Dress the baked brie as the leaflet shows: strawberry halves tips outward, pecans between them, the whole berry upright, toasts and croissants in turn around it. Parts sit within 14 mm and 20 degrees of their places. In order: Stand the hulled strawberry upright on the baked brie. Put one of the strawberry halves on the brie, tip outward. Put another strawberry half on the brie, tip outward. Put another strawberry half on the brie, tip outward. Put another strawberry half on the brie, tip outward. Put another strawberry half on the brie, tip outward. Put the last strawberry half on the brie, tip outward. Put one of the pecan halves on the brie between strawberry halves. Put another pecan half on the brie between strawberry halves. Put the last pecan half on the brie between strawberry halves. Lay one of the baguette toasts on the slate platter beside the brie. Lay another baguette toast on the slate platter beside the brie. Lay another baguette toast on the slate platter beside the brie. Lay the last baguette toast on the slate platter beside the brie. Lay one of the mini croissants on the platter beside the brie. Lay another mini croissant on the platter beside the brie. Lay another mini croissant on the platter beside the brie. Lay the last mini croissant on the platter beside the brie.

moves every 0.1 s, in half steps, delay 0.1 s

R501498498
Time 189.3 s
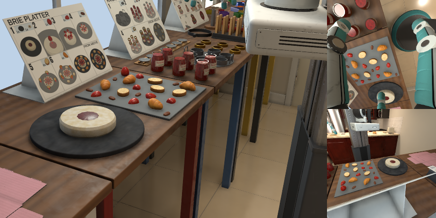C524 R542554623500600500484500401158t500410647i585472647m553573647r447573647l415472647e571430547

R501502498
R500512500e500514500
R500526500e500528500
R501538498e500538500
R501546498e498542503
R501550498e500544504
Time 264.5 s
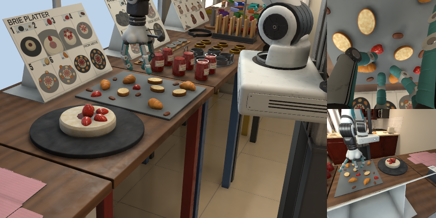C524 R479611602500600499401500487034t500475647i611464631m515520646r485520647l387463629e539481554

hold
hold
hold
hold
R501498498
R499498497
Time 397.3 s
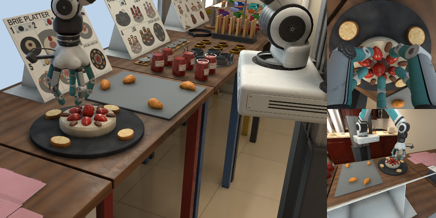C524 R439606516499600500550501586056t500464647i534489647m521529647r479529647l466489647e522485516

R517494613500508500500
R519494612500506500500
R519494612500506500500
R517494613502506501500
R518494613502506501500
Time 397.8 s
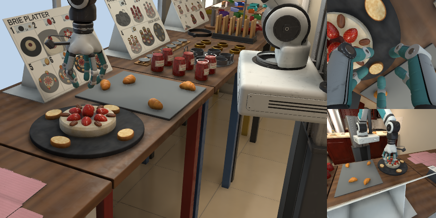C524 R443605546500600499556501583056t500464647i534489647m521529647r479529647l466489647e525483529

R519494612501506498500
R517496611501506498500
R516496612502506501500
R519494612502506501500
R520496610500506500500
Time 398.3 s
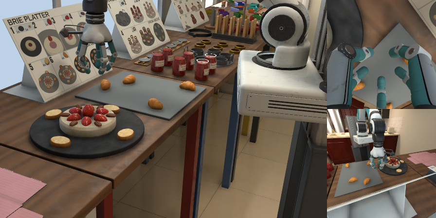C524 R447604577500600500560501580056t500464647i534489647m521529647r479529647l466489647e526486541

R517506606500506500500
R514514597502508501500
R511524571503508499500
R507528540503506499500
R504520517
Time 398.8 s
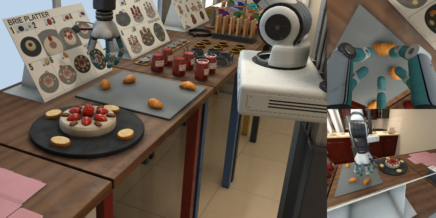C524 R451608601500600500565500576056t500464647i534489647m521529647r479529647l466489647e525492554

hold
hold
hold
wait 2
R502498497
hold
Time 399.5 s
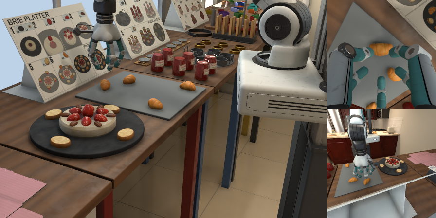C524 R451610602500600500566500575056t500464647i534489647m521529647r479529647l466489647e524494555

hold
hold
R503520499
R503544499500498500500
R502560497
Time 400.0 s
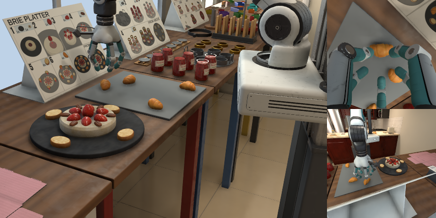C524 R451613601500600500566500576056t500464647i534489647m521529647r479529647l466489647e524494555

R501560498499498502500
R503552499
R503540499
R503526499
R501516498
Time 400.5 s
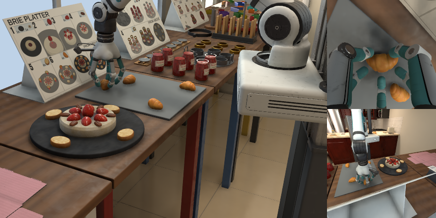C524 R451627601500600500565500576056t500464647i534489647m521529647r479529647l466489647e519501558

R501506498
hold
R503498499
Rt500504500i496501500m498497500r502497500l504502500
Rt500505500i494502500m497496500r503496500l505502500
Rt500505500m497496500r503496500l505502500
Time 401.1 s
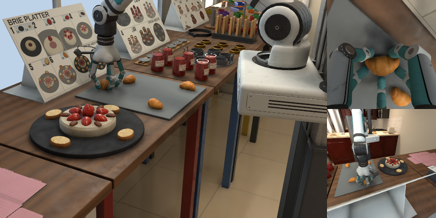C524 R451629601500600500565500576053t500466647i532490647m520528647r480528647l468489647e519503558

Rt500505500i494502500m497496500r503496500l505502500
Rt500501500i499500500m500499500r503496500l501500500
Ri499500499r503496500
Rm500500499r503496500
Rr503496500l501500499
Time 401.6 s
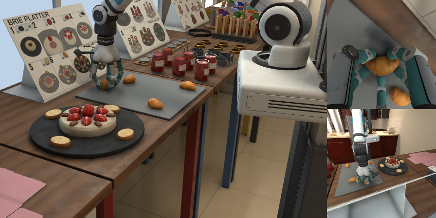C524 R451629601500600500565500576045t500469647i529491647m519526647r484522647l470491647e519503558

Rr503496500
Rr503495500
Rt500503499i497501499m499498499r502498499l504501499
Rt500506498i493503498m496494498r504495497l508502498
Ri493503497
Rr503495497l506501498
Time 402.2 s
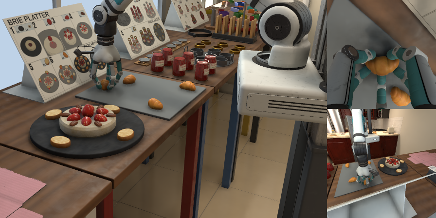C524 R451629601500600500565500576041t500470647i528491647m518526646r487519647l471491647e519503558

hold
hold
R503478499m498495498
R504458493
R513446468500498500500
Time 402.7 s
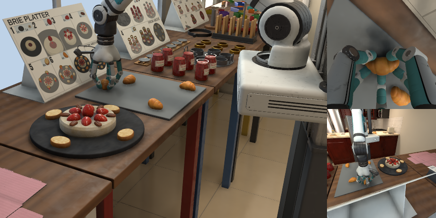C524 R451627601500600500565500576038t500471646i527491646m518525646r487517646l472491647e519502558

R524446440
R533458419500496500500
R538474408
R538486403
R539492402498498499500
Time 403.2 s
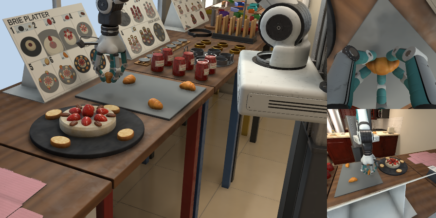C524 R457616585499600500563500578037t500471646i527491646m517525646r488517646l472491647e527488548

R539496402498496499500i495501499r502498499
R539494402500496500500
R539494402500496500500
R539494402
R539496402498498499500
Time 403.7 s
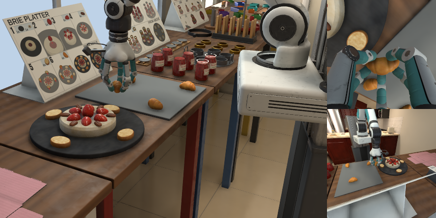C524 R467615558499600501560500580037t500471646i526491646m518525646r488517646l472491646e534478535

R541496403498498499500
R539500409498496499500
R535502416
R528508435498498499500
R518512457498498499500
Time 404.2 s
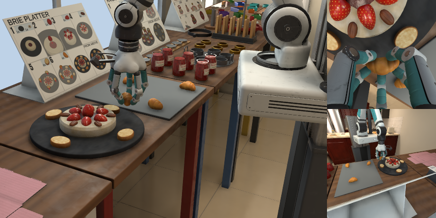C524 R477615533500600500558500581037t500471646i526491646m518525646r488517646l472491646e540472524

R510508480
R505502496499498502500
Ri496503498m499495498r501498499
hold
R502498501
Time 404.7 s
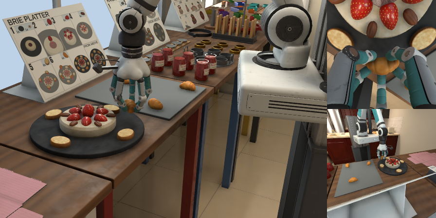C524 R480617527500600500557500582037t500471646i526491646m518525646r488517646l472491646e540472522

hold
hold
R502498504
hold
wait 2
R502520501
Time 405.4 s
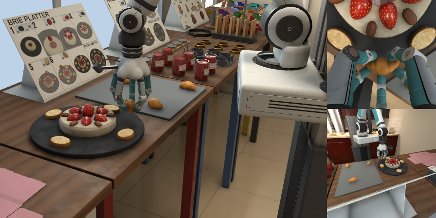C524 R480617527500600500557500582037t500472646i526491646m518525646r488517646l472491646e540472522

R503540499
R503544499
R502534501
R503522502r500498499l506501497
R503514502t500502499i497502499m499496499r500499500l505501498
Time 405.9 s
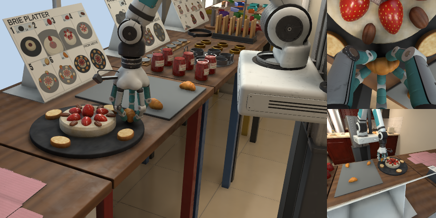C524 R479625527500600500557500582037t500472646i526491646m518525646r488517646l472491646e534476523

Rt500501500i499501500m500499500l501500500
Rt500499500i501500500m500501500r500501500l499500500
hold
Rt500499500m501500500r499501500l499499500
Rt500499500i501500500m501500500r499501500l499499500
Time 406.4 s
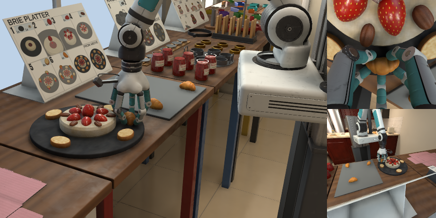C524 R480627527500600500557500582040t500470646i527491646m518526646r487518646l471491646e532477523

Rt500497500i503499500m502502500r498503500l497498500
Rt500494500i506498500m504505500r496506500l495498500
Rt500495500r494508500l496499500
Rt500498500r494508500l498500500
Ri501500500m500500501
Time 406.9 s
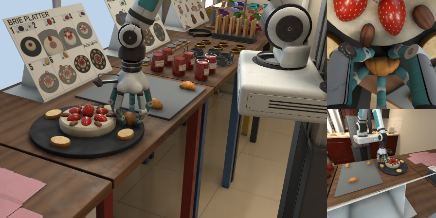C524 R480627527500600500557500582052t500465647i532489646m522530646r482524646l467489646e532477523

hold
Rm499498500
Rm499498500
hold
R502496501
R503478502
R506458506500496500500
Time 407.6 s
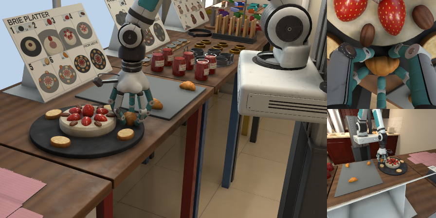C524 R480627527500600500557500582054t500465647i533489646m521529647r479528646l467489646e532477523

R518444531500488500500
R535442556500482500500t500499500i501500500r500501500l499499500
R547454578500478500500
R553470588500478500500
R557482593501478498500
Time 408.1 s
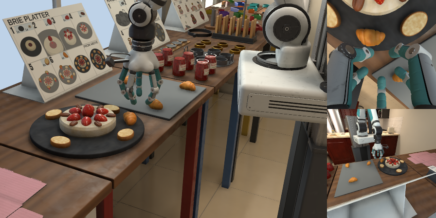C524 R487614540499600500545501589055t500464647i534489646m521529647r479529646l466489646e546470526

R558488594501478498500
R558490594501478498500
R558492594501478498500
R558492594501476498500
R558490594503476499500
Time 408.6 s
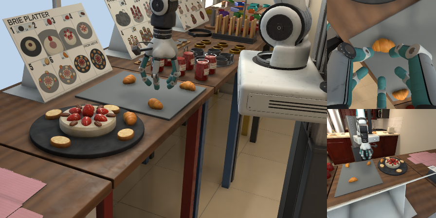C524 R502611565500600499526501597055t500464647i534489646m521529647r479529646l466489646e555467533

R555490595502478501500
R555492595501478498500
R557492596501478498500
R557492593503478499500
R556494591503478499500
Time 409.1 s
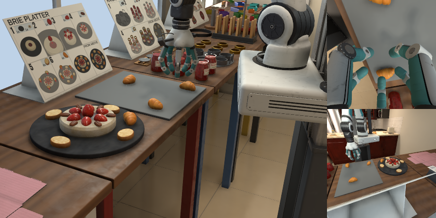C524 R517608590499600499505501600055t500464647i534489646m521529647r479529646l466489646e560467541

R550500585501478498500
R539508565501476498500
R527512543501478498500
R515508521503488499500
hold
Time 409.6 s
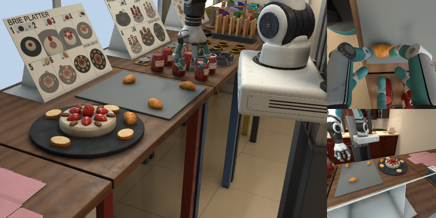C524 R528610608500600499485501599055t500464647i534489646m521529647r479529646l466489646e562470550

hold
R500498500
R500502500500500500500
R500522500
R500542500500502500500
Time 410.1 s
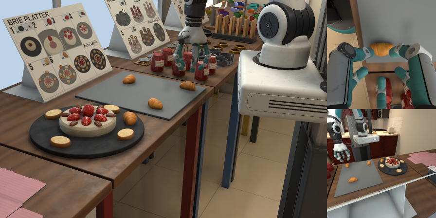C524 R528611608500600500485500599055t500464647i534489646m521529647r479529646l466489646e562470551

R498556499500504500500
R498560499
R501554498500502500500
R503542499
R501528498
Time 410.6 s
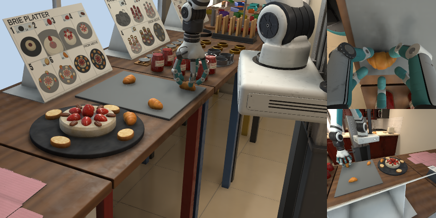C524 R527625608500600499487501599055t500464647i534489646m521529647r479529646l466489646e556476560

R501516498
R501506498
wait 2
Rt500502500i499500500m499499500r500499500l501501500
Rt500505500i496501500m497496500r502497500l504502500
hold
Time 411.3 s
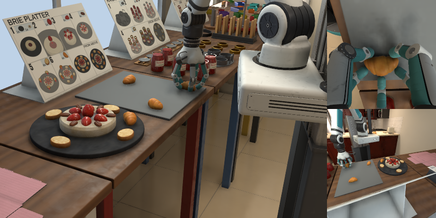C524 R527629608500600500487500599054t500465647i534489646m520528647r479529646l466489646e555479563

Rt500505500i496502500m497496500r502497500l505501500
Rt500505500i496502500m497496500r502497500l505501500
Rt500500499i496502500m500499500r502497501l501500500
Rt500499499i499500500m500500499r502497500
Rr503496500l500500499
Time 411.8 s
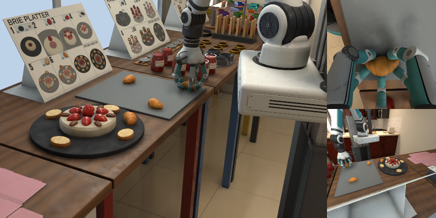C524 R527629608500600500487500599046t500469647i529491647m518526647r482524647l469490647e555479563

Ri501500500r503496500
Rt500499501r503496500
Rr503496500
Rr503496500
Rr503496500
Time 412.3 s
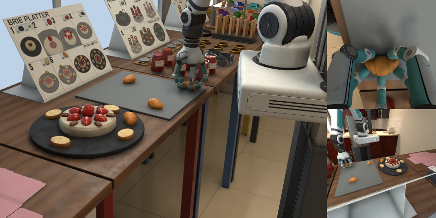C524 R527629608500600500487500599043t500467647i530490647m519526646r486519647l469490646e555479563

Rt500504499i495501498m498497499r502497498l503501499
Rt500506498i492502497m496495498r504495496l506502498
hold
Ri494503498
hold
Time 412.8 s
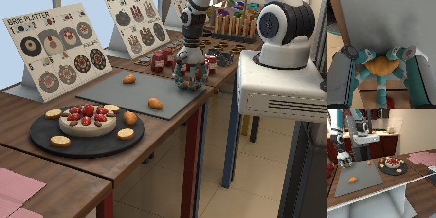C524 R527629608500600500487500599039t500469647i528490646m517525646r487518646l471491646e555479563

Rr503496498
Rm498495498
hold
R501488498
R501468498500496500500
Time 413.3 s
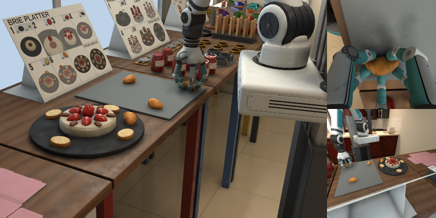C524 R527629608500600500487500599037t500470646i527491646m517524645r488517646l471491646e555479563

R484452488500490500500r502497499
R457444467500484500500r502498499
R431452451500480500500
R418468443500480500500
R412484441500480500500l505501499
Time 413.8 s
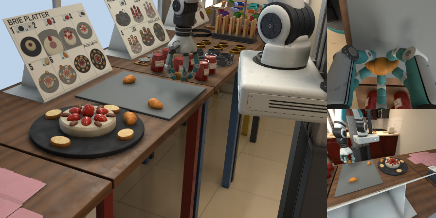C524 R517617600500600500474500597037t500470646i527491646m517524645r488517646l471491646e555473554

R410492440499478502500
R410496437499478502500
R410496437499478502500l504501498
R411496438499478502500
R411498438499478502500
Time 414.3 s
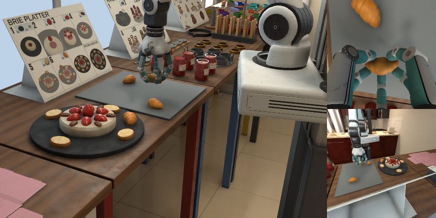C524 R492615584500600500456500590037t500471646i527491646m517524645r488517646l472491646e546474546

R411496438499478502500
R411496438499478502500
R411496438499480502500
R411496438499480502500
R411494438499478502500
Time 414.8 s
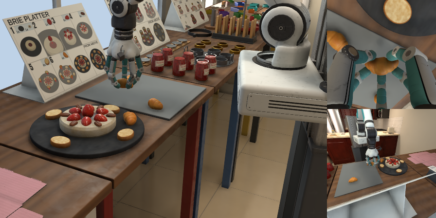C524 R468615567500600500439500579037t500471646i527491646m517524645r488517646l472491645e534478540

R413496439500478500500
R415498440500478500500i496503499
R418500443499478502500t500502499
R430506453499478502500
R449512465499478502500i496502498
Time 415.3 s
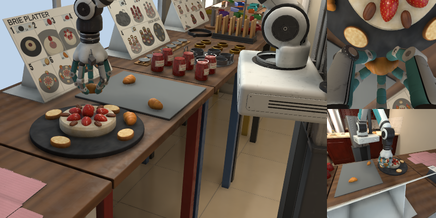C524 R444615551501600500424500565037t500471646i527492646m517524645r488517646l472491645e522486533

R471512479499484502500
R490504494499492502500
hold
R503498502
Rl505501498
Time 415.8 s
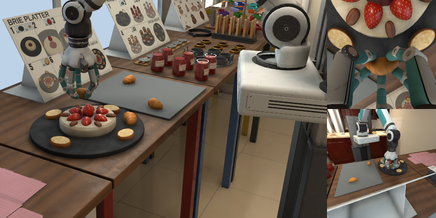C524 R438617547500600500418500557037t500471646i527492646m517524645r488517646l472491645e517491531

hold
R502502501
R503518502
R503538502
R504542500
R503534499
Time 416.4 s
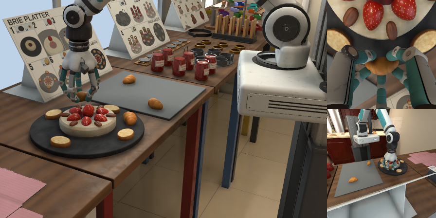C524 R439621547500600500418500557037t500471646i527492646m517524645r488517646l472492645e516493532

R502522501
R502514501i497502499m499497499r501499499l503501499
Rt500501500i499501500m500499500r501500500l501500500
Rt500499500i501500500m500501500r500501500l499500500
Rr499501500
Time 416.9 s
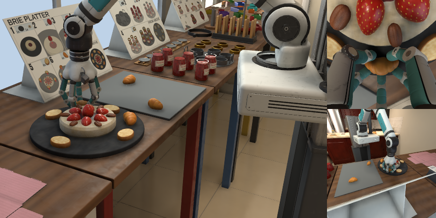C524 R439627547500600500418500557037t500471646i527492646m517524646r488517646l472492645e513496532

Rt500499500i501500500m501501500
Rt500499500i501500500r499501500l499499500
Rt500496500i503499500m502502500r498502500l497499500
Ri504499500m502502500r498502500l497498500
Ri503499500l498499500
Ri502499500r497504500
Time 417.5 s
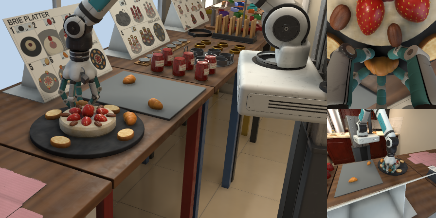C524 R439627547500600500418500557045t500466646i531490646m519527646r486520646l468490645e513496532

Rr495507500l499499500
Ri501499500m501500500r495508500l499499501
Rm501500501r496506501
hold
hold
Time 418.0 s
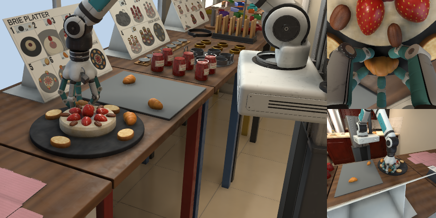C524 R439627547500600500418500557053t500465646i533489646m520528646r480528646l467489646e513496532

R503478502
R504452505
R510426518500498500500
R519416536t500499500i501500500m501501500r499501500l499500500
R531426563500496500500
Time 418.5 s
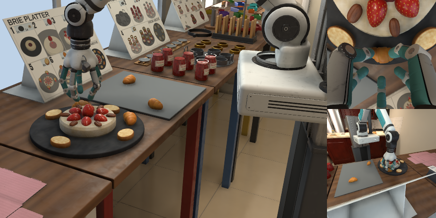C524 R440616550500600500417500556053t500465646i533489646m520528647r480528647l467489646e517491532

R541446584
R547468597498496499500
R548482602
R550490603501496498500
R551494602503496499500
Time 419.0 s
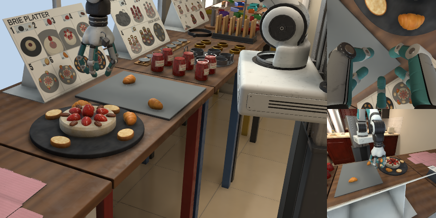C524 R451605573500600499416500554056t500465646i534489646m521529647r479529647l466489646e527484540

R551494602502496501500
R549494601500496500500
R549494601501496498500
R549498601501496498500
R547504597
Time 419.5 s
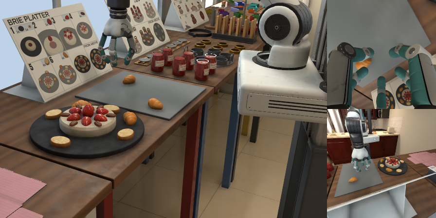C524 R464604601500600500414500550056t500465646i534489646m521529647r479529647l466489646e533484551

R544512587502498501500
R533522564502496501500
R518528538
R509520515501498498500
hold
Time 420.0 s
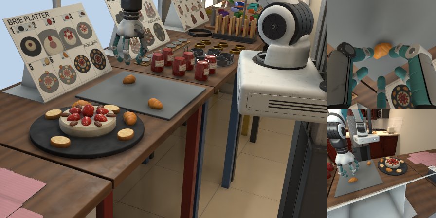C524 R472610618500600499412500548056t500465646i534489646m521529647r479529647l466489646e535489561

hold
hold
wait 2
R502498497
hold
hold
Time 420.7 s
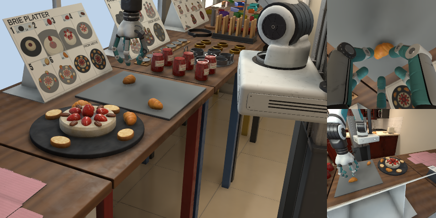C524 R472610618500600500412500548056t500465646i534489646m521529647r479529647l466489646e534489562

R501498498
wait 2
R501520498500498500500
R501544498500496500500
R501560498500496500500
R503560499501496503500
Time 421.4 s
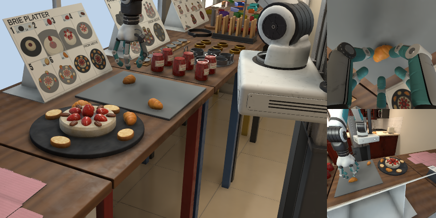C524 R472615618501600500411501546056t500465646i534489646m521529647r479529647l466489646e533492563

R503552499
R503540499
R501526498
R501516498
R501506498
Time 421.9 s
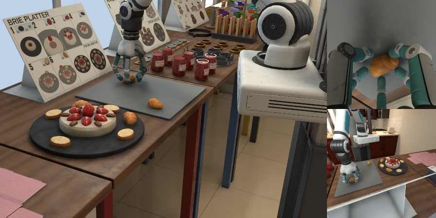C524 R472628618500600500411500545056t500465646i534489646m521529647r479529647l466489646e529498567

hold
hold
Rt500502501i497501500m498497500r502497500l503501500
Rt500504501i496501500m497495500r503496500l505501500
Rt500504500i496501500r503496500
Rt500506500i496501500m497495500r503496500l505501500
